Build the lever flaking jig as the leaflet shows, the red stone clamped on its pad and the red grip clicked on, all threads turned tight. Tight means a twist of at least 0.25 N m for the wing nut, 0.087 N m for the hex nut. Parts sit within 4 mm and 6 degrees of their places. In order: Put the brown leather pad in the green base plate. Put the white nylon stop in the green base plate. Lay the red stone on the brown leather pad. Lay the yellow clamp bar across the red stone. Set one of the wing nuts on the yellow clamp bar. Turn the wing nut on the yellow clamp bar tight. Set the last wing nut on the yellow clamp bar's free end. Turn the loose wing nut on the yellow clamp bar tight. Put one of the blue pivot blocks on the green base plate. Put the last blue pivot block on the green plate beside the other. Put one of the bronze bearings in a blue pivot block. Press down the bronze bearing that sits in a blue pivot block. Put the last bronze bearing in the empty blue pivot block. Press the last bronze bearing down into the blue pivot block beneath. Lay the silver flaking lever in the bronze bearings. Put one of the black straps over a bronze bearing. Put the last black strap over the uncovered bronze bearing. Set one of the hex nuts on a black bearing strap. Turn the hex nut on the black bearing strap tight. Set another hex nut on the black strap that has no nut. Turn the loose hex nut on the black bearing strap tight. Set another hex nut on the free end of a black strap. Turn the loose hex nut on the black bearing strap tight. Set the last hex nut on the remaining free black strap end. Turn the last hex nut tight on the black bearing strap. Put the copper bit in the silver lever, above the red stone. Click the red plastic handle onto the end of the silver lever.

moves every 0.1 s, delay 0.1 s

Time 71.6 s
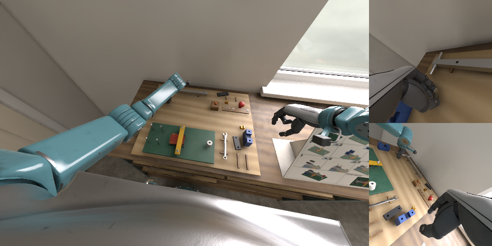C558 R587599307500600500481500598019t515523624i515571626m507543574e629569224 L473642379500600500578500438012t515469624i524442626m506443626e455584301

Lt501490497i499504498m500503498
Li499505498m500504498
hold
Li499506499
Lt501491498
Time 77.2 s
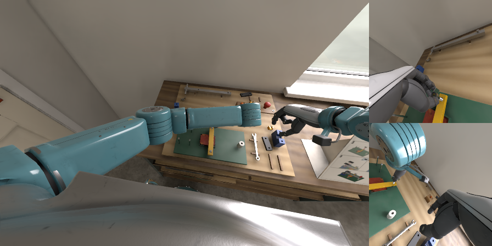C558 R587599307500600500481500598019t515523624i515571626m507543574e629569224 L535627327500600500565501424009t515466624i524442626m506443625e480576295

hold
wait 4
L500501500
L501503499502500501500
L501505499503500502500
L501505499503500502500e504497499
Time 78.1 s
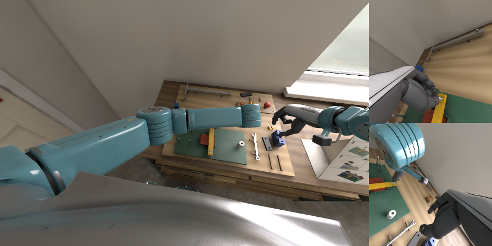C558 R587599307500600500481500598019t515523624i515571626m507543574e629569224 L535628327499600502565502424009t515466624i524442626m506443625e481576294

L500506500e503496501
L500506501e501497501
L500506500
L500506500
L500506500
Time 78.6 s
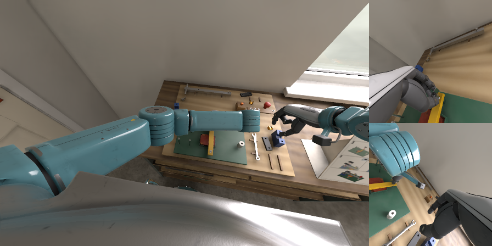C558 R587599307500600500481500598019t515523624i515571626m507543574e629569224 L535631327497600504565505424009t515466624i524442626m506443625e482575294

hold
L500500500
L501500500
hold
hold
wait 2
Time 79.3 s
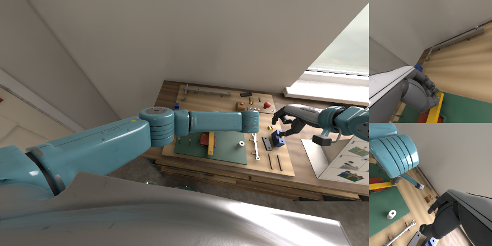C558 R587599307500600500481500598019t515523624i515571626m507543574e629569224 L535632328497600504565505424009t515466624i524442626m506443625e482575294

hold
L501501499500505500500
L501501499500512500500
L501501500500518500500
L501501500499520500500i498509497m500504499
L501501500499520500500
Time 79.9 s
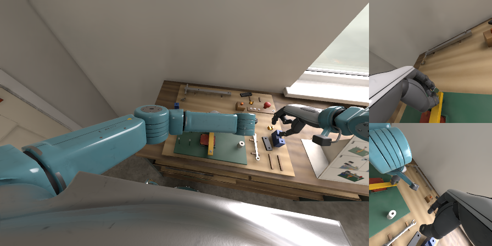C557 R587599307500600500481500598019t515523624i515571626m507543574e629569224 L535632327498600504550505414009t515466624i524442626m506443625e478576296

L501502500500519500500
L501502499500515500500
hold
hold
L500500500500500500500
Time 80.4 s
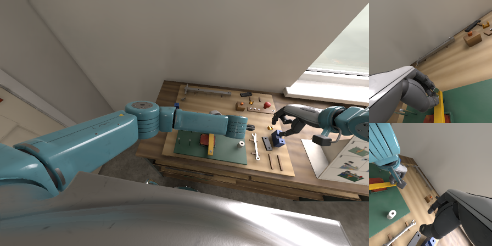C557 R587599307500600500481500598019t515523624i515571626m507543574e629569224 L535632327499600504529505404009t515466624i524442626m506443626e471577300

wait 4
L501501500t501494499i499505499m500503499
Lt500499500i500501500m500501500
L501502500t500501500i500499500m500499500
Lt500501500i500498500m500498500
Lt500502500i500498500m500497500
Lt500502500i500497500m500497500
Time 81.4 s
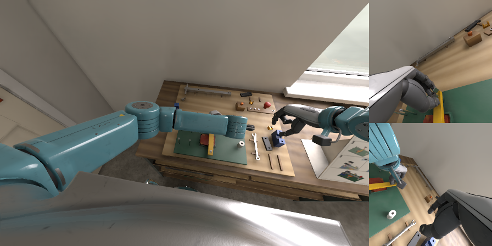C558 R587599307500600500481500598019t515523624i515571626m507543574e629569224 L535633327498600504529505404013t515468624i524439626m506440626e471577300

Lt500508500i500491500m500489500
Lt500511500i500489499m500485499
Lt500508500m500490499
hold
Lm500501500
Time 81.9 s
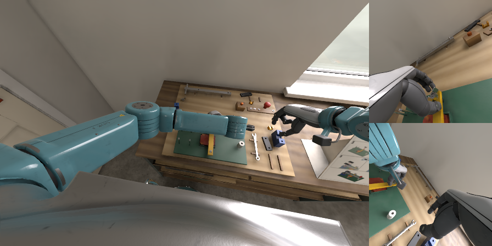C558 R587599307500600500481500598019t515523624i515571626m507543574e629569224 L535633327499600504529505404035t515478624i524429625m506427625e471577300

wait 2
L500500500499500500500
hold
L500499501499500499500
L500499501499500499500
L500499501498500499500
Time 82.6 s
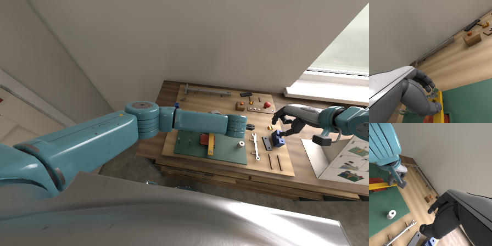C558 R587599307500600500481500598019t515523624i515571626m507543574e629569224 L535632328499600503529503404036t515479624i524428625m506428625e470577300

L500500501
L499500501498500499500
L498500502
L496500503
L493500503
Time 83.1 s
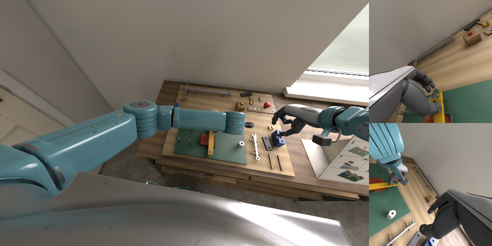C558 R587599307500600500481500598019t515523624i515571626m507543574e629569224 L535632328501600500529500404036t515479624i524428625m506428625e469577301

L492500504
L491500505
L489500507
L490500510
L492500513
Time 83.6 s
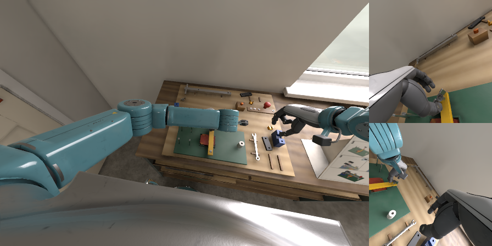C557 R587599307500600500481500598019t515523624i515571626m507543574e629569224 L530632331501600500529500404038t516481624i524428625m506428625e464577303

L497500515t499497500
L503501516
L508501514t500494499
L513500509500500500500t502493499
L516500504t504493499
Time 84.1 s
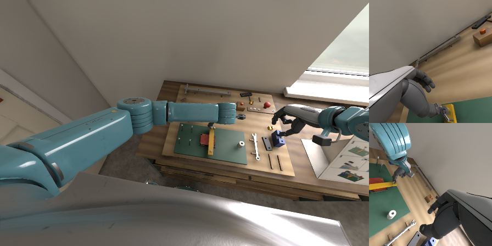C557 R587599307500600500481500598019t515523624i515571626m507543574e630569224 L531633338500600500529500404038t511481624i524428625m506428625e465576303

L517499498t506495500
L516500493
L512500488t507502501e510498496
L507501485t506504501
L501501485t504506501
